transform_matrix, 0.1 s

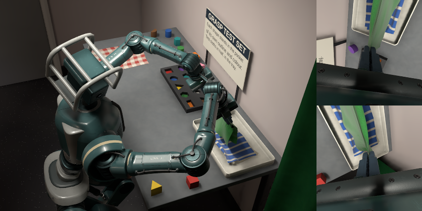R 574 -148 208, 44 1 -90, 90 -2 44, 3. L 569 48 207, 44 0 -90, -90 -1 -44, 3. Base. Camera -75 -1080 1247, 26 71 -66, 94 -34 0
right matrix: 0.012 0.898 0.440 0.574 1.000 -0.016 0.005 -0.148 0.012 0.439 -0.898 0.208; gripper: 0.003
left matrix: 0.004 -0.897 0.442 0.569 -1.000 -0.006 -0.004 0.048 0.006 -0.442 -0.897 0.207; gripper: 0.003
base: 0.000 0.000 0.000

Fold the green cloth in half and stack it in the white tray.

right matrix: 0.015 0.865 0.501 0.605 1.000 -0.017 0.000 -0.162 0.009 0.501 -0.865 0.207; gripper: 0.005
left matrix: 0.004 -0.862 0.507 0.601 -1.000 -0.007 -0.005 0.036 0.008 -0.507 -0.862 0.205; gripper: 0.005
